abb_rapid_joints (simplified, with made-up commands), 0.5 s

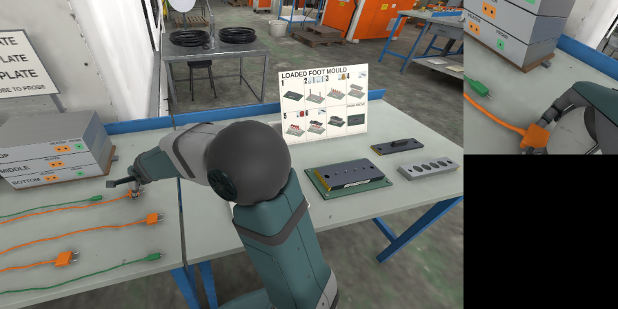R joints -34 20 110 9 32, 527 357 15, -6 34 -94, 99 16 -1, 15, tips 15 27 124, 15 69 125, 6 44 65. Torso joints 476. Base. Head -15 42. Camera 21 151 575, 72 -19 -67, -26 -97 0
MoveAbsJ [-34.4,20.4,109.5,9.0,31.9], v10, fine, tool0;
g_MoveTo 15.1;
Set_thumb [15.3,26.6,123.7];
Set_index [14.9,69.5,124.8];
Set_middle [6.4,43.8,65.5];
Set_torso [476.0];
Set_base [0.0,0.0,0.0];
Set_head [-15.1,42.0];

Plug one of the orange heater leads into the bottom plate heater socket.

MoveAbsJ [-36.4,22.9,102.3,18.5,-3.1], v80, fine, tool0;
g_MoveTo 0.8;
Set_thumb [15.5,31.0,122.8];
Set_index [15.8,64.5,124.8];
Set_middle [6.3,44.6,65.3];
Set_head [-15.0,41.8];
